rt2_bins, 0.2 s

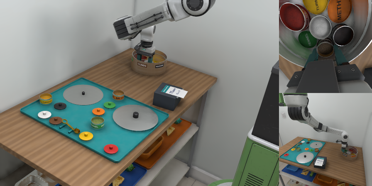R 714 -288 44, 0 0 -100, -99 -15 0, 55. Base. Camera -203 1237 893, 45 -74 -50, -82 -56 10

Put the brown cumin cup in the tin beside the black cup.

0 128 128 128 128 128 128 65 128 128 128
